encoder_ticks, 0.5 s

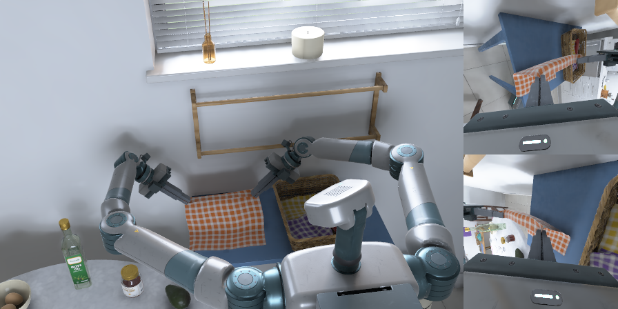R joints 95 16 -98 79 122 -46 51, 680 138 153, 0 70 -72, 0 -72 -70, 2. L joints 90 55 -91 61 135 -86 3, 681 393 153, -1 -71 -70, 0 -70 71, 2. Torso joints 605. Base. Camera -752 311 1364, 81 -5 -58, -10 -99 -5
3129,2229,931,2946,3439,1520,2625,2,3077,2679,1014,2741,3590,1067,2087,2,605,0,0,2048

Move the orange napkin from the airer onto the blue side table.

3100,2213,911,2908,3440,1520,2589,0,3044,2656,993,2700,3600,1084,2040,0,604,0,0,2048
